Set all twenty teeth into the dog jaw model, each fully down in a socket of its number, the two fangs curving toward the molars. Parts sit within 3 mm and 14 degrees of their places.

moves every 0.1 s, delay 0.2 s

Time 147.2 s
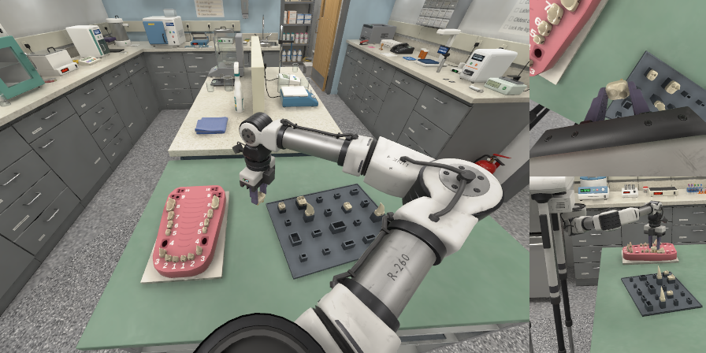C541 R491614358501600500556500583037e564553305 E497542

R456502525500533500500
R455502525501532501500
R456505525501531501500e458499526
R459509524501527500500
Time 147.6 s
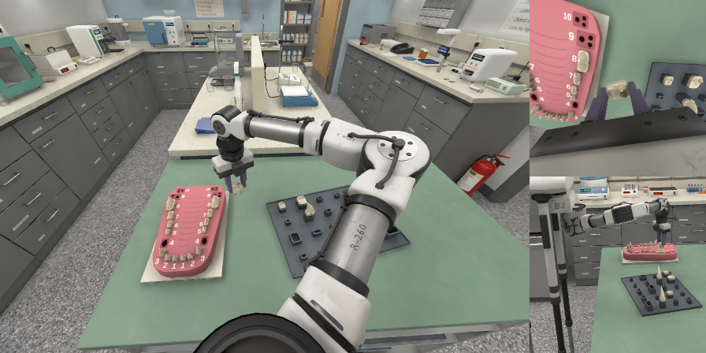C541 R470615369501600500590499544037e544551322 E497542

R465513521501521500500
R477519513500513500500
R490522506
R497519502
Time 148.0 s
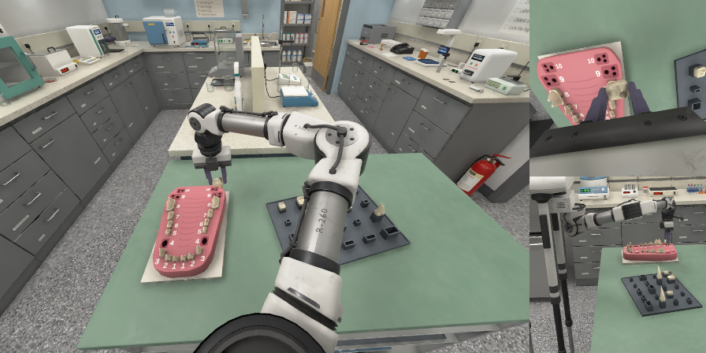C541 R454619378501600500599499510037e529553330 E497542

R499514500e500504501
R500507500
hold
hold
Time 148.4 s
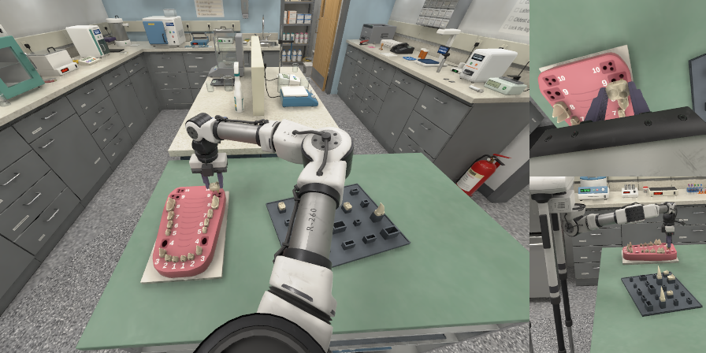C541 R452626379500600500600500508037e528556331 E497542

R501507500501500500500
R501514499
R501518499
R500516500
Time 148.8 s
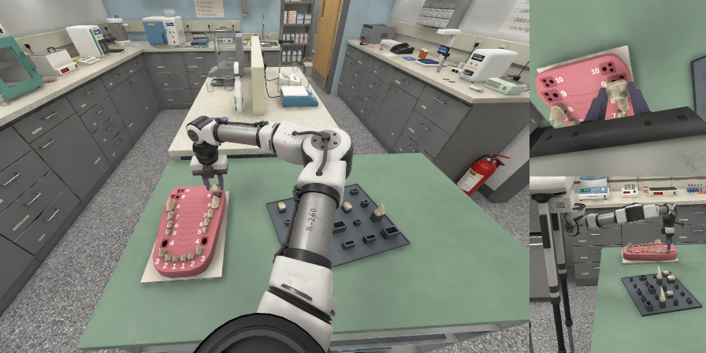C541 R452628379501600501600499508037e528556331 E497542

R500514500
R500512499
R500507499
hold
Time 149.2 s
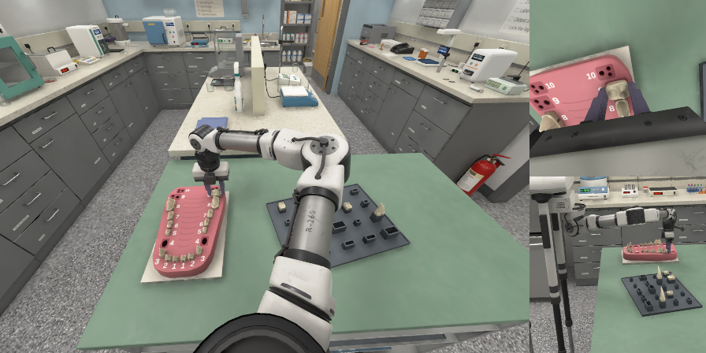C541 R452635379500600501600499508037e529561332 E497542

hold
R500503500500500500510
R500503500500500500508
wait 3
R500501500
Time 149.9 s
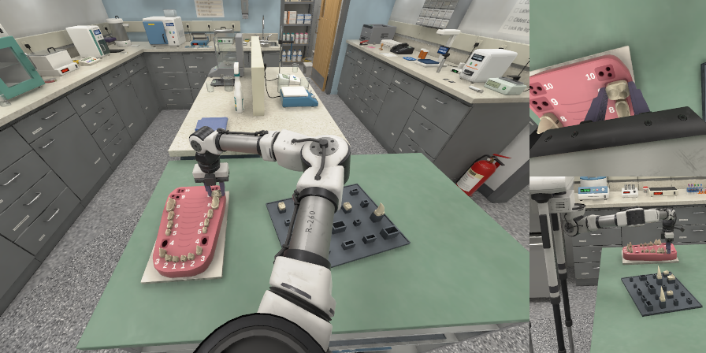C541 R452635379500600501600499508041e529561332 E497542

hold
hold
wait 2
R501489500500498500500e500492498
R503477500500495500505e502486496
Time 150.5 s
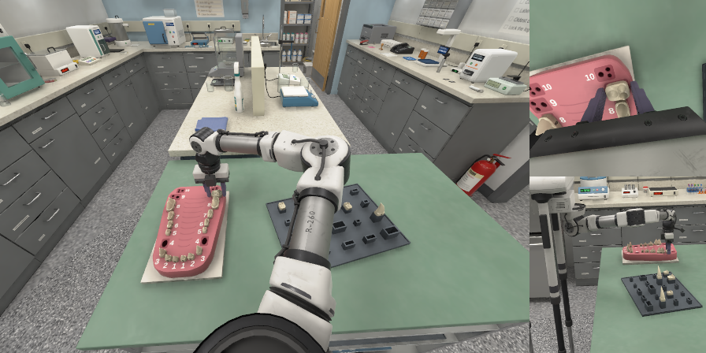C541 R452636379500600501600500508045e529561332 E497542

R512463500500486500500e511482491
R523457499500476500500e519482487
R536461499500469500500e528486483
R546470499500466500500e534492480
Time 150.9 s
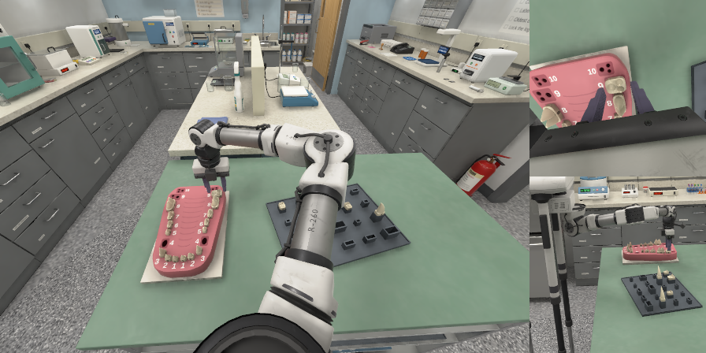C541 R454627379500600501599500517050e531556330 E497542

R553481499499465500500e537498478
R556489499499465499500e537501476
R557495498499464499500e536506476
R558498498500464500500e535508475
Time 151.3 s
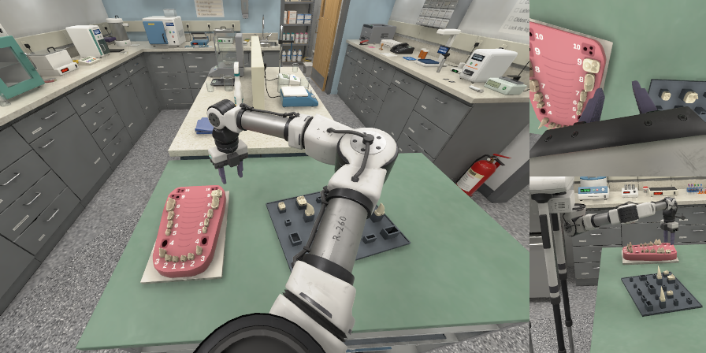C541 R472614379500600501581500559050e544553322 E497542

R558500499500465500500e533509474
R558501499500465499500e529510475
R557501498500465499500e526509475
R558502498500465499500e524509475
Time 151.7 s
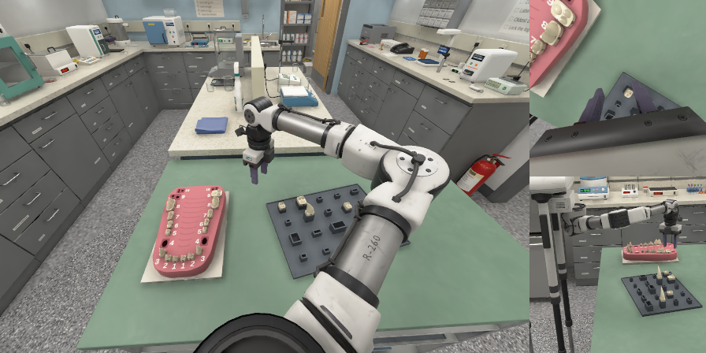C541 R495613379500600501543499590050e559555312 E497542

R557504498500465500500e522510476
R554508499500467500500e519511478
R544514499500477499500
R531518499500487499500
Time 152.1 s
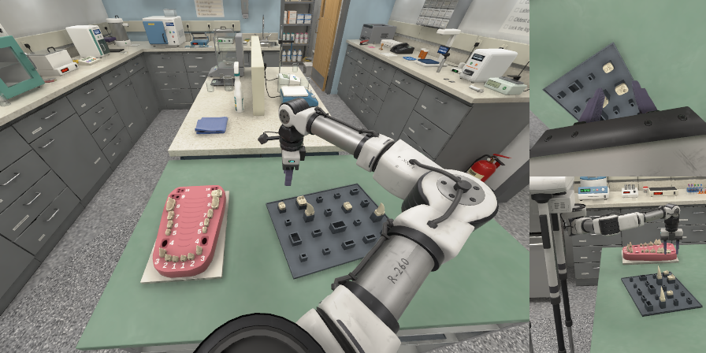C541 R519614378500600501495499600050e569560302 E497542

R515517500
R505514500
R500508500500500500500
R500503500
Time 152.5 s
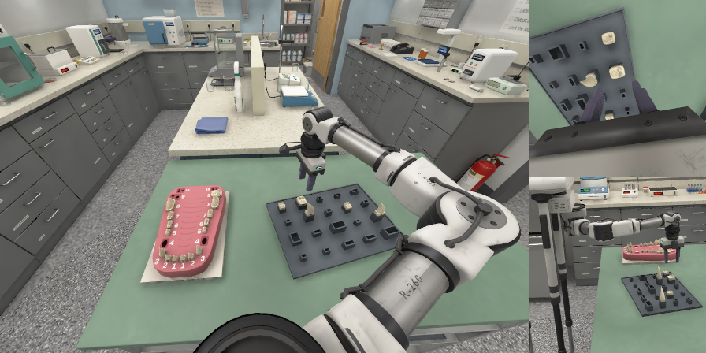C541 R533620378500600501472500596050e574564297 E497542

hold
hold
R499509500
R498519500
R498529499e501512501
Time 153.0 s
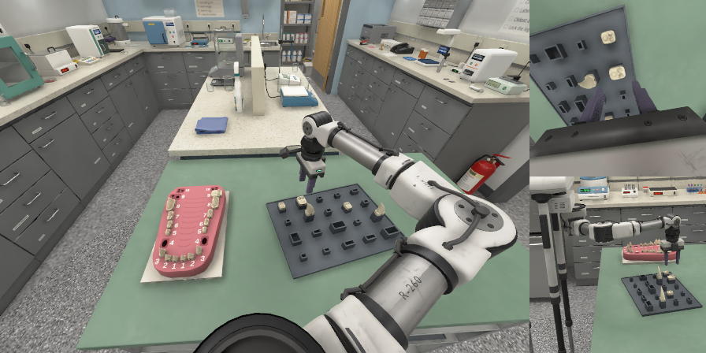C541 R533622378500600501472500596050e574566297 E497542

R498532499500499500500e500514503
R498532499e500513502
R499529500
R500522500
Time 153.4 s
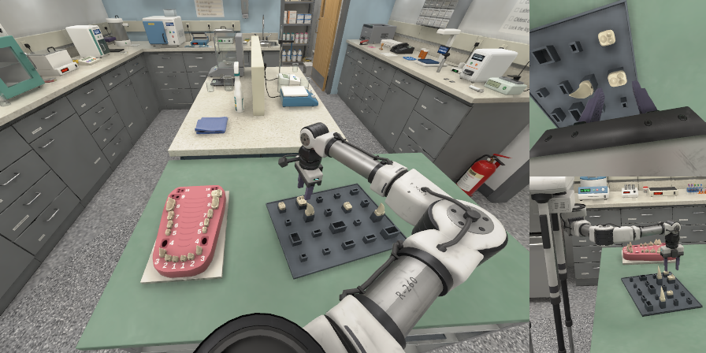C541 R532634378500600500471500596050e574572297 E497542

R500514500
R500507500
R500502500
hold
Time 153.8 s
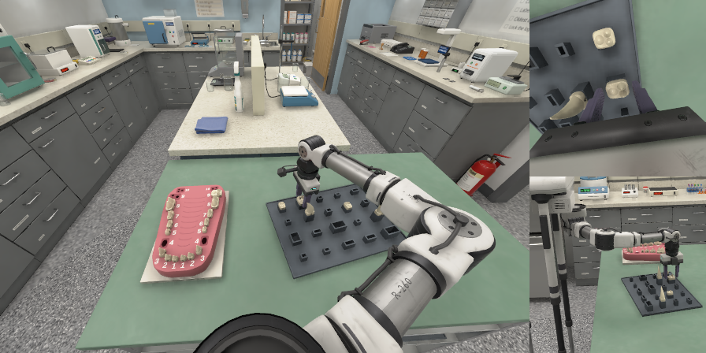C541 R532641378500600500471500596050e574575297 E497542

R500500500500500500460
R500500500500500500460
R500500500500500500460
R500500500500500500460
R500500500500500500490
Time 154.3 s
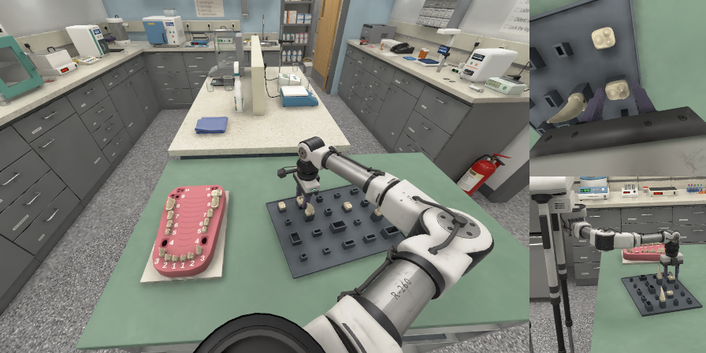C541 R532642378500600501471500596038e574575297 E497542

R500500500500500500490
R500500500500500500490
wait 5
R500489500
R500476500
R497460500500499500500e498479501
R491452500499497500500e496474502
